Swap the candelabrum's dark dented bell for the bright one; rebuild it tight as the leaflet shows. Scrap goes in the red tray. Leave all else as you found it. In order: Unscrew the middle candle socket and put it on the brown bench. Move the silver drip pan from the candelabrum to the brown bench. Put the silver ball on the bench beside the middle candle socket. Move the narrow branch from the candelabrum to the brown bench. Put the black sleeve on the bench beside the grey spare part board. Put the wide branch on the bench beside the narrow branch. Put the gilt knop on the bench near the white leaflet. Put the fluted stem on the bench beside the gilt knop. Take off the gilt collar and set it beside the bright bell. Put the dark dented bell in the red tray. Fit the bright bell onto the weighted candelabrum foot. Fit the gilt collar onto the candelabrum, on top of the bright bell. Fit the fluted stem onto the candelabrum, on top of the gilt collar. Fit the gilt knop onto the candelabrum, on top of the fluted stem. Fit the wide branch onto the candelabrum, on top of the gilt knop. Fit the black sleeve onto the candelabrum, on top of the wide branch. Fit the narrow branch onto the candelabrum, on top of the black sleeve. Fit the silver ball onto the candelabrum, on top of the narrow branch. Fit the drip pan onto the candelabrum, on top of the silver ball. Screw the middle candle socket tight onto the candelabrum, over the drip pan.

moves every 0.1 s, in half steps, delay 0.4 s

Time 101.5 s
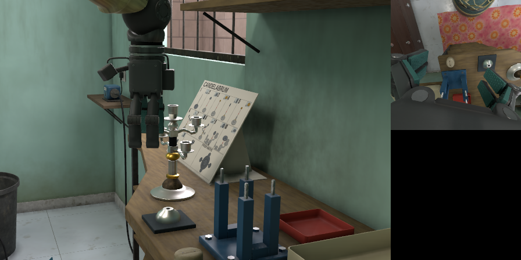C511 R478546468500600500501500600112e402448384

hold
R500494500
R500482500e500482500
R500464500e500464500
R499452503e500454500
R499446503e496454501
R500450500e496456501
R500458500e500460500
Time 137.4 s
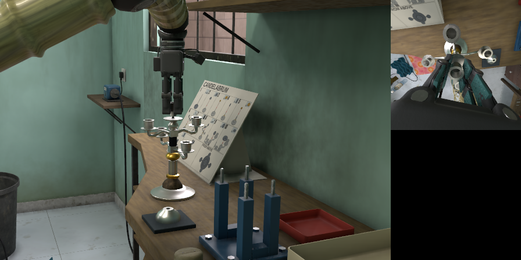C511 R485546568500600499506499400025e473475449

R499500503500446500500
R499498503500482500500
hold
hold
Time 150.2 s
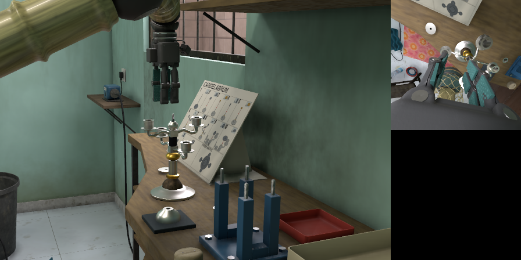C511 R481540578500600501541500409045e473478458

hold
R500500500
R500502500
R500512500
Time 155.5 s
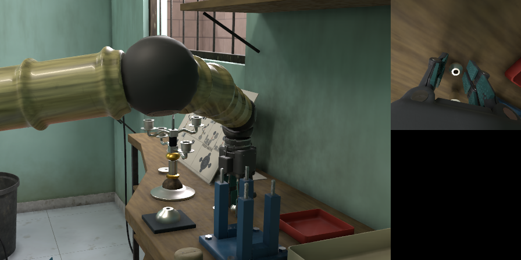C511 R526602534500600500562500422045e487513425

R472402489500506500500e486452475
R462406484500508500497e485454471
R455410483499510503500e482452468
R446412488499510503497e481454473
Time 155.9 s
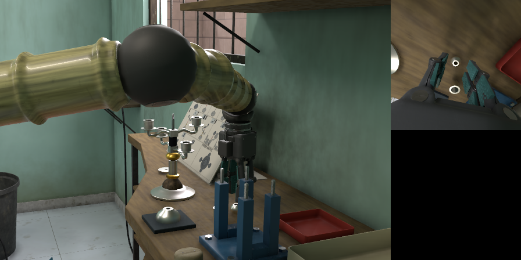C511 R525587533500600500561500421045e485506422

R438416500498510501500e483456483
R435420514498510501500e484456497
R435426533501510502500e487456518
R437436549501510502500e490458536
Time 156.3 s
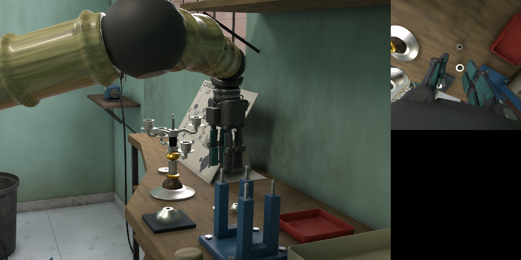C511 R516567530500600501556500417041e482496415

R442444567498510501497e493462556
R448454577498510501500e496470568
R453464586501510502500
R458472588500508500500
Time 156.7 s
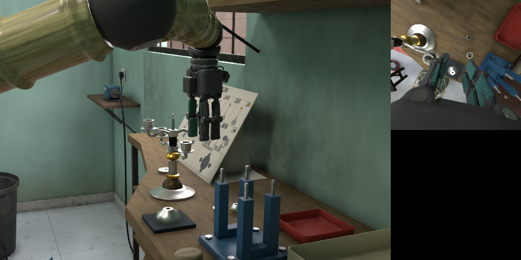C511 R502551536500600501549500413041e479487417

R462480591500508500500e493480588
R465488590500506500500e495492583
R476502567
R487512539502502499500
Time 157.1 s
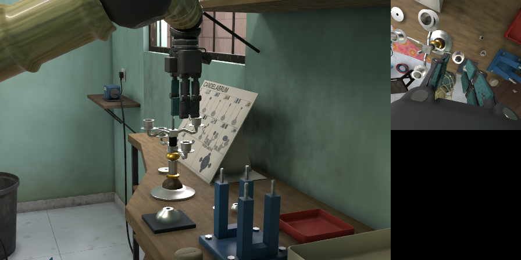C511 R493544550500600500543500410038e477482429

R493510515
hold
hold
hold
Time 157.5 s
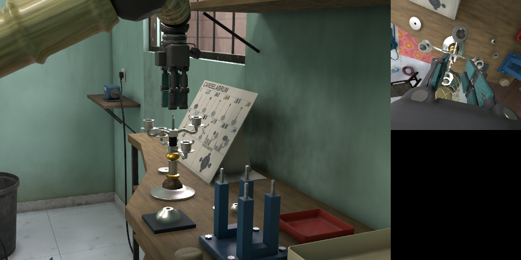C511 R486543567500600499540499408038e476479447

R500518500
R501538502
R501558502e511528502
R500568500e514534503
R500560500e511528502
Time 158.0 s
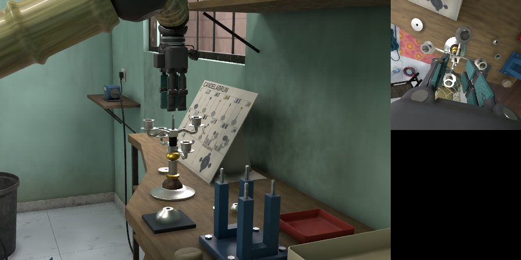C511 R485543568500600500540500408038e476479448

R498546501e508518503
R498524501e504510500
hold
R499500498
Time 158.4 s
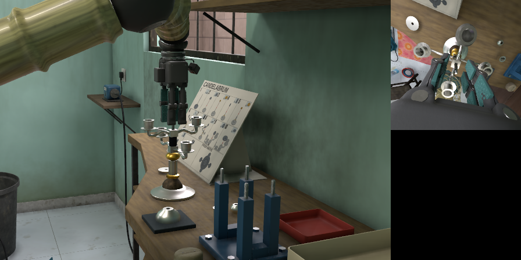C511 R486556568500600500540500408038e478485449

R498500501500502500478
hold
R500500500500500500500
hold
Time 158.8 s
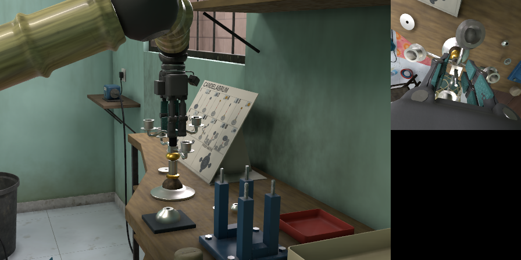C511 R486561568500600500540500408038e479487449

R500498500
R498488501500500500493
R498472501500500500504
R500450500
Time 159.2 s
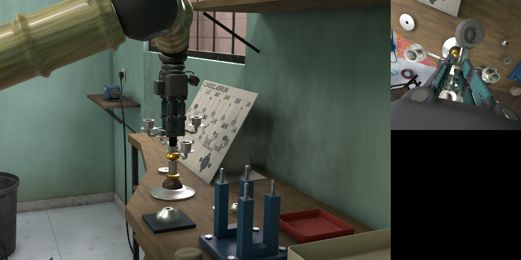C511 R485561568500600500539500408022e479487449

R500432500e490476497
R498424501e489474498
R499426498e486470497
R494438485500502500500e488472485
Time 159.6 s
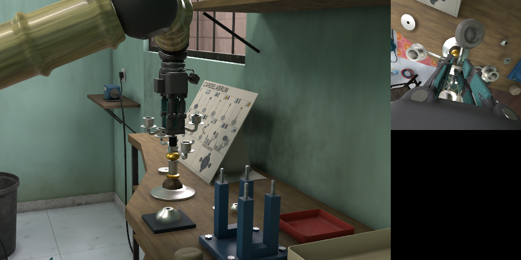C511 R485557568500600500539500408022e478484448

R492458467500506500500e493480464
R495500442500510500500e500494444
R506538430498512501500e508512435
R534560449498514501500
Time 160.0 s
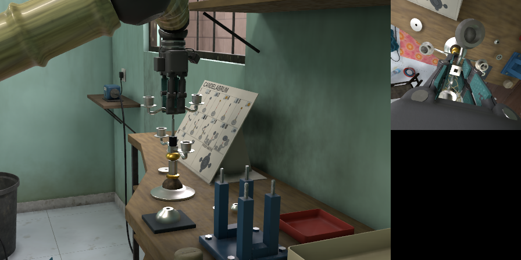C511 R485544568500600500539500408022e476479448

R561562481501516502500
R582558514500518500500e517536522
R589548533499518498500e515536546
R591546543499520498500e513536562
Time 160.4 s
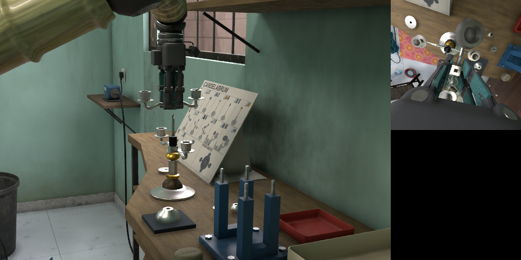C511 R486544555500600500532500405022e476479435

R589548548501522497500e510538567
R585554549501522497500e509542569
R578562548501520497500e507544570
R568574545501518497500e508554566
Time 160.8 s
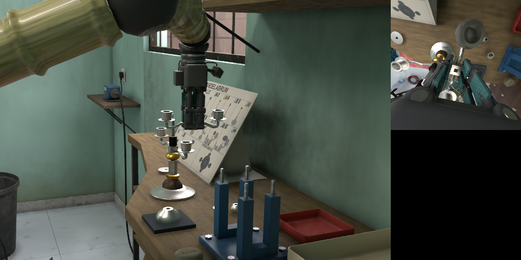C511 R503556559499600500519500402022e480487444

R557584538501518497500
R544594531501518497500
R532600522501516497500e506558538
R518596514501512497500e507558525
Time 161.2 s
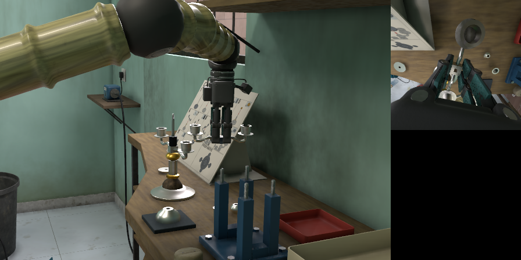C511 R521568569499600500504500400022e481498458

R508586505501508497500
R501562504
R499540503
R498518501500502500500
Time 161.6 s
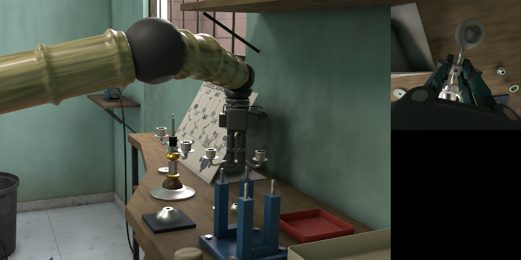C511 R529586575499600500492500400022e482507466

hold
R500498500500500500500
hold
R498500501500500500517
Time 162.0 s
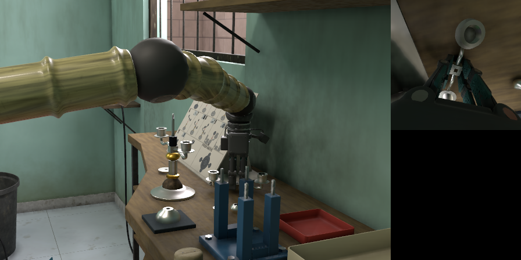C511 R530601576500600500489500401022e482515469

hold
hold
hold
R500496500
